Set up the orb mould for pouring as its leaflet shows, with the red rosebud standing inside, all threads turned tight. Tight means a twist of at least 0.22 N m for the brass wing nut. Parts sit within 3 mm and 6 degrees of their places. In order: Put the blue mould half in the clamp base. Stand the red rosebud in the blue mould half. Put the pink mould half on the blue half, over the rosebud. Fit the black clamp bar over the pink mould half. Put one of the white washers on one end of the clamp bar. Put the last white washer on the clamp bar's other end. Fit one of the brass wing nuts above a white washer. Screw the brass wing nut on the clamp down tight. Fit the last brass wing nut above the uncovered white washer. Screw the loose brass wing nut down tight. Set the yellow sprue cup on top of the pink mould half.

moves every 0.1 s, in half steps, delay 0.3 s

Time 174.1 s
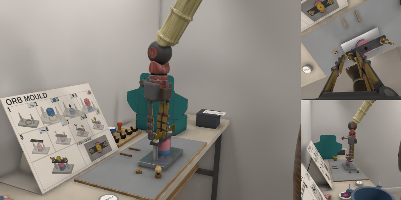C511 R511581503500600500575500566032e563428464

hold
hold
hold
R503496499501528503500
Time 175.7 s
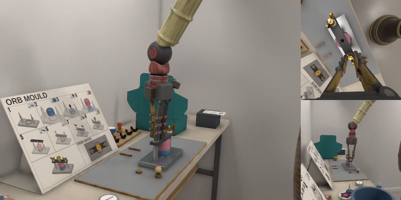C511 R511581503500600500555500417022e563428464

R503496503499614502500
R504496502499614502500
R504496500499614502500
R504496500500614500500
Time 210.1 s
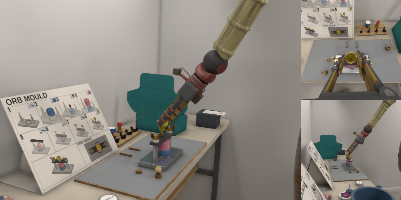C511 R518573517444579525540500592039e600435452

hold
hold
hold
R504498502
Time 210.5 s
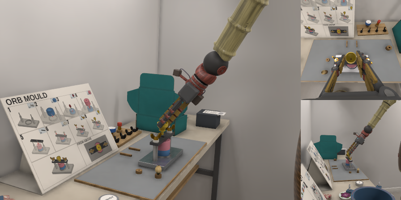C511 R518573517444579525540500592039e600436451

hold
hold
hold
hold
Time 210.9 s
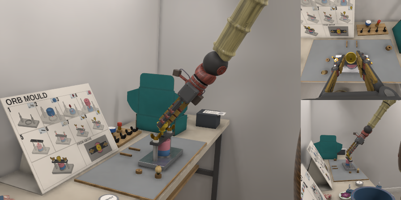C511 R518574517444579525540500592039e600436452

R507500499499500502500
R510504498e494508508
R507506499e491508511
R503506499e488506512
R502506501e488506512
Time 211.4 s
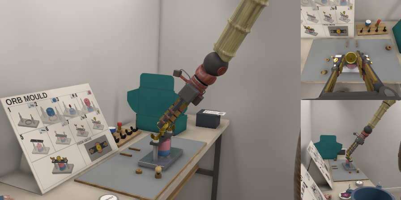C511 R519574517444579524540500592039e600436452

R503506499e488506512
R503508497
R503506499
R503506499
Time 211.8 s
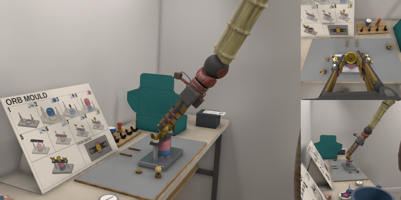C511 R519576517443579524540501592039e598437454

R503506499
R503508497
hold
R503500499
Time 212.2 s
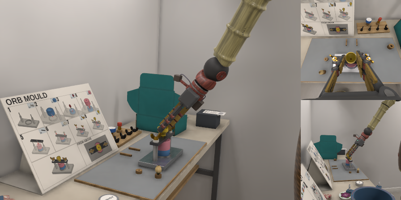C511 R519578517443579524540500592039e598438454

hold
hold
R503498499500500500510
hold
hold
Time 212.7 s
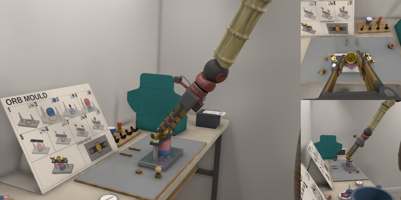C511 R519579517443579524540500592039e598439454

hold
R503494499
hold
hold
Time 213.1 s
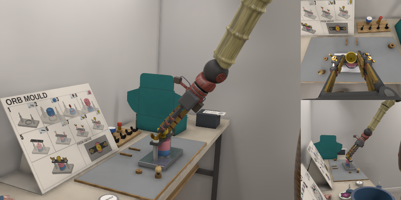C511 R519580517444579524540500592049e598440454

hold
R503478499
R505454498
R515426495
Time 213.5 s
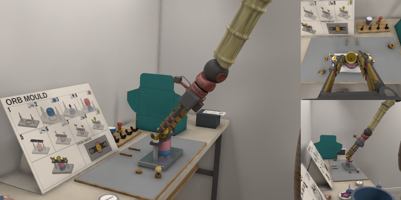C511 R519580517444579524540500592049e598439454

R529412488500500500521
R545406482
R556412476
R557430474
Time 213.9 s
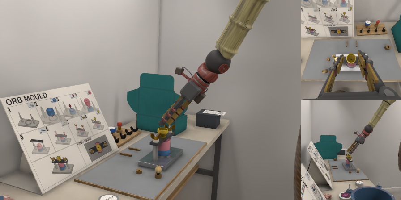C511 R521569516443579525540500592049e600432452

R551450478
R537478485
R523496492
R513504495
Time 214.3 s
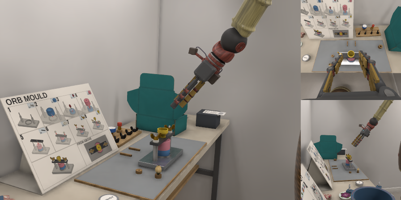C511 R531553511443578525540500592062e609416445

R505500498
hold
hold
hold
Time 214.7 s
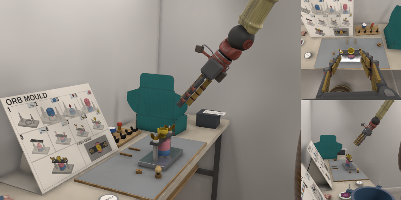C511 R535552510444579524540500592070e612413443

hold
R504496500
hold
hold
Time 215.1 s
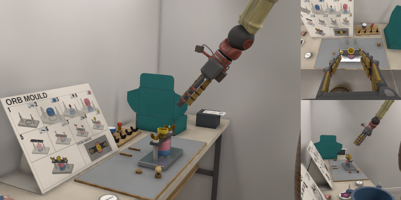C511 R535552510444579524540500592070e612413443

hold
hold
hold
hold
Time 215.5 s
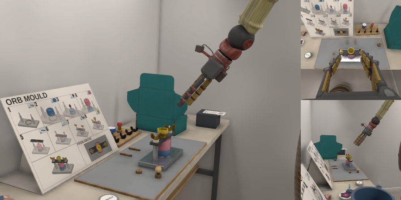C511 R535552510444579524540500592070e612413443

done
